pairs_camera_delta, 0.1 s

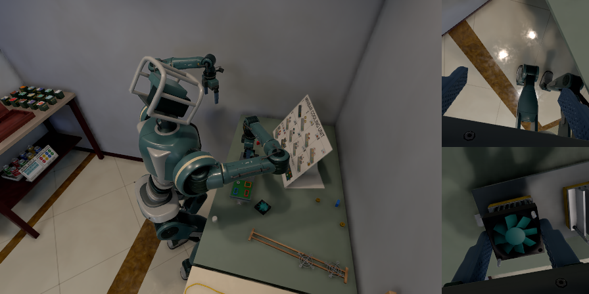R 156 31 1305, 3 72 69, -25 67 -70, 56. L -55 -288 1356, 3 72 69, 51 59 -63, 110. Base. Camera 1011, -2 -72 -69

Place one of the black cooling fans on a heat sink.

R: position x=+0 y=+1 z=+1 rotation rx=+0.0 ry=-0.4 rz=-0.3 grip=+11 | L: position x=+0 y=+0 z=+0 | base forward=+0 left=+0 turn_left=+0.0
